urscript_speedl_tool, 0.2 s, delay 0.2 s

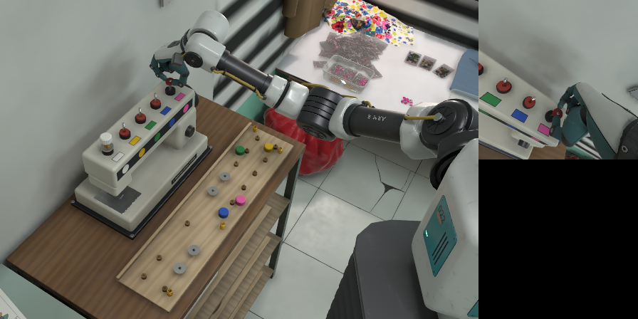R -107 959 1097, 0 100 0, -86 0 51, 8, tips 18 30 107, 18 62 108, 7 45 65, -10 42 57, -22 41 52. Base. Camera 1207, 5 75 66, 100 -7 0

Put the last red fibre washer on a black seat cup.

speedl(in_tool([0.003, 0.000, 0.028, 0.00, 0.00, 0.00]), a=5)
rq_move(255)
set_thumb([0.000, 0.000, 0.000])
set_index([0.000, 0.000, 0.000])
set_middle([0.000, 0.000, 0.000])
set_ring([0.000, 0.000, 0.000])
set_little([0.000, 0.000, 0.000])
set_base([0.000, 0.000, 0.00])
